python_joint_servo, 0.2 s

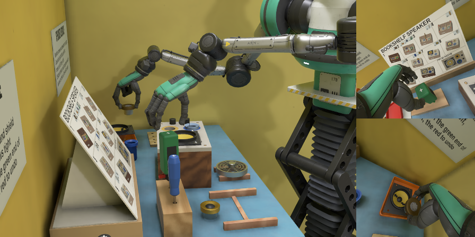R joints 4 37 28 89 25 -72 13, 433 -598 156, 1 1 -100, 81 -59 0, 44, tips 15 17 124, 24 76 126, 6 76 125, -10 43 56, -22 42 51. L joints 88 19 -94 81 59 -56 58, 574 -55 258, 0 -11 -99, -96 28 -3, 56, tips 15 -11 124, 21 -82 125, 4 -82 125, -13 -83 122, -28 -84 109. Torso joints 373. Base. Camera 1107 858 593, -50 -81 -30, -85 53 -2
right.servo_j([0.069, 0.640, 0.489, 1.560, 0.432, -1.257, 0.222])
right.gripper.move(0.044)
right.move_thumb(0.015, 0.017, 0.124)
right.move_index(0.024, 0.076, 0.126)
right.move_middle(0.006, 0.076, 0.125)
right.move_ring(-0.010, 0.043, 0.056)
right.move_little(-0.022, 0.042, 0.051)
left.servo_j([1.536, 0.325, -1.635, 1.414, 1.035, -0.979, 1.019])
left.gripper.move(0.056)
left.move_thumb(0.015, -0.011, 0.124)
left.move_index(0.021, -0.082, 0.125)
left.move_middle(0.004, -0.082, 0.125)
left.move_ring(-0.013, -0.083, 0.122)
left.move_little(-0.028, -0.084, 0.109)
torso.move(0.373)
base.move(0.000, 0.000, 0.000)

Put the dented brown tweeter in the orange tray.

right.servo_j([0.142, 0.679, 0.475, 1.348, 0.449, -1.139, 0.152])
right.gripper.move(0.029)
right.move_thumb(0.016, 0.037, 0.120)
right.move_index(0.023, 0.066, 0.123)
right.move_middle(0.006, 0.065, 0.123)
right.move_ring(-0.011, 0.043, 0.056)
right.move_little(-0.021, 0.041, 0.052)
left.move_middle(0.004, -0.083, 0.125)
left.move_ring(-0.013, -0.082, 0.122)
